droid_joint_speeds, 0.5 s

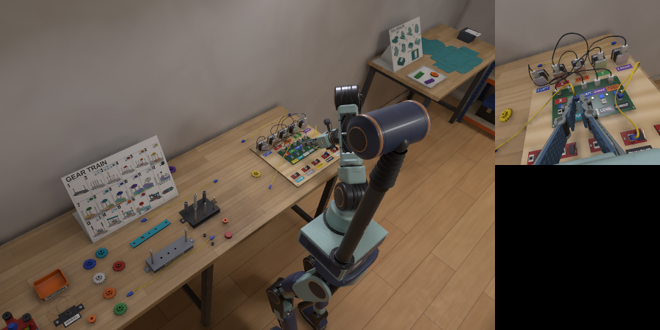R joints 30 45 -26 115 106 52 -142, 496 -329 107, 71 4 -70, 5 -100 -1, 11. Torso joints 394. Base. Camera -339 941 1384, 49 -51 -71, -65 -76 9

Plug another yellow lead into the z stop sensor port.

[0.06, 0.16, 0.02, -0.15, 0.03, 0.03, -0.01, 1.00, 0.000, 0.000, 0.000, 0.000]
